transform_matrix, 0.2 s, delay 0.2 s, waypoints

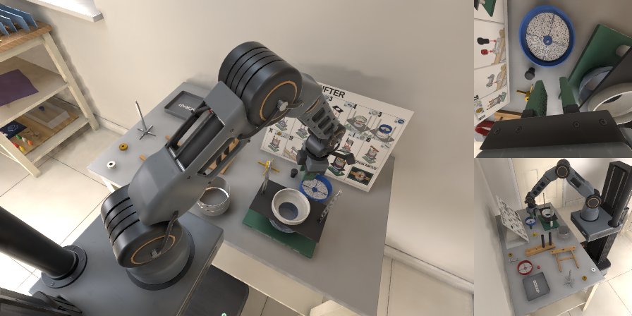R 481 -243 111, -1 0 -100, -89 -46 1, 25. Base. Camera -36 -217 741, 57 25 -78, 45 -89 5
matrix: 0.460 -0.888 -0.007 0.481 -0.888 -0.460 -0.005 -0.243 0.001 0.009 -1.000 0.111; gripper: 0.025
base: 0.000 0.000 0.000

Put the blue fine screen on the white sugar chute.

matrix: 0.701 -0.713 0.005 0.540 -0.713 -0.701 -0.005 -0.256 0.007 0.000 -1.000 0.075
